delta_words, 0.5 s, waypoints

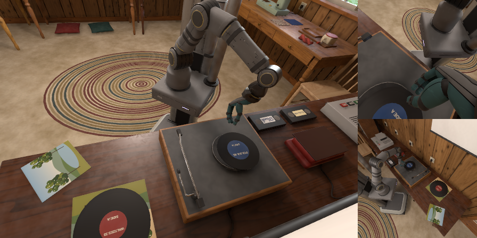R 272 524 458, -5 82 -56, -37 51 78, 13, tips 13 26 104, 17 52 105, 3 53 106. Camera 718, 8 75 65, 99 -10 0

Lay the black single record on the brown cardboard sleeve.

R right 55 down 29 away 21 tipnear 5 cw 23 tipright 11 close 1t500501500i500500500m500500500
